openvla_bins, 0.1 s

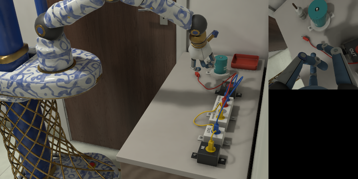R 283 -102 1408, 24 51 83, 21 81 -55, 29, tips 0 28 102, 17 10 146, -17 10 147. Base. Camera 712, -6 -87 -49

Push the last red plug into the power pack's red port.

129 129 136 136 120 137 52 128 128 128 128 128 128 128 128 128 128 128 128
